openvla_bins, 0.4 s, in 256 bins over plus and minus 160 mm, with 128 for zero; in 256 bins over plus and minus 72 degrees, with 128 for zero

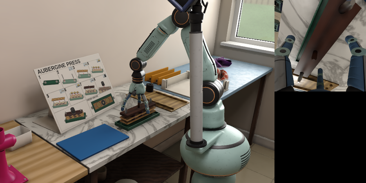R -4 88 1608, -4 94 35, -75 -25 61, 142, tips 0 -82 147, 70 41 147, -70 40 147. Base. Camera 721, 5 -93 -36

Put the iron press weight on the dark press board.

129 115 123 128 128 128 221 128 138 128 119 123 128 137 123 128 128 128 128
